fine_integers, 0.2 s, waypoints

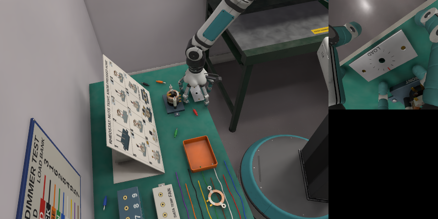R 604 -59 17, -2 0 -100, 93 38 -2, 105, tips 0 -61 147, 74 -24 147, 35 49 147, -35 49 147, -73 -24 147. Camera 555 717 884, 16 -60 -78, -98 -17 -7
60422,-5905,1654,-17427,-25915,261,10472,0,-6076,14679,7378,-2371,14699,3531,4876,14662,-3544,4857,14674,-7338,-2373,14660

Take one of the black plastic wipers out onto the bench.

60403,-5900,1908,-17425,-25916,260,10805,0,-6162,14676,7262,-2365,14650,3615,5000,14653,-3632,4974,14665,-7322,-2368,14661
